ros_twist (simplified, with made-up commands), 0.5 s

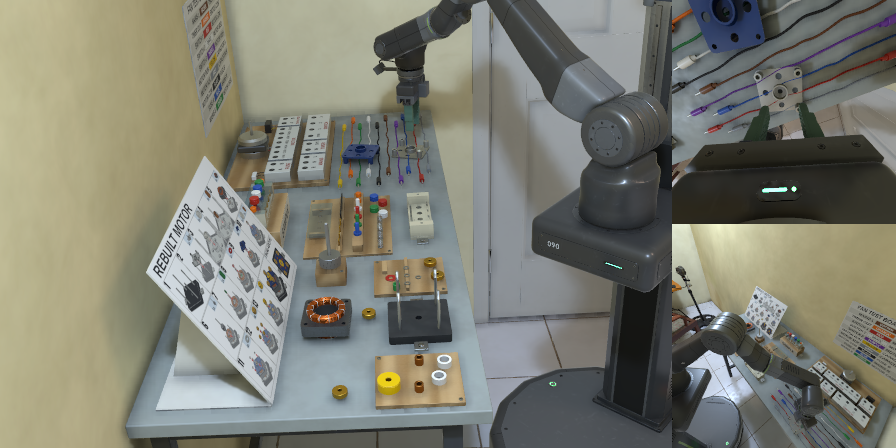R -78 -651 83, 0 0 -100, -91 -41 0, 42. Base. Camera 1355 616 826, -58 -66 -47, -71 70 -9

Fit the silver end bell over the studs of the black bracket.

twist: {linear: {x: 0.019, y: -0.007, z: -0.113}, angular: {x: 0.01, y: 0.00, z: 0.02}}
gripper: {position: 0.042}
cmd_vel: {linear: {x: 0.000, y: 0.000}, angular: {z: 0.000}}
